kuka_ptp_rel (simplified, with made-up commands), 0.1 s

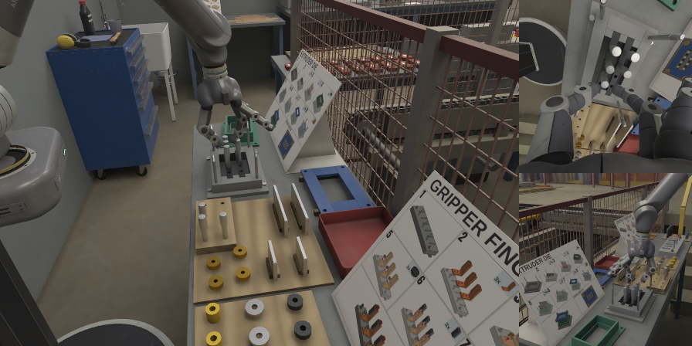R joints 12 29 32 112 -36 48 19, 557 128 994, 6 1 -100, 100 5 6, 21, tips 0 -24 176, 30 125 157, 0 21 178, -30 124 157. Torso joints 817. Base. Camera 340 -745 1427, 29 80 -53, 93 -36 -4

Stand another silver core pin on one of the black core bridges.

PTP_REL {A1 2.00, A2 -2.09, A3 0.76, A4 1.17, A5 1.27, A6 0.70, A7 -2.27}
GRIP(21.6)
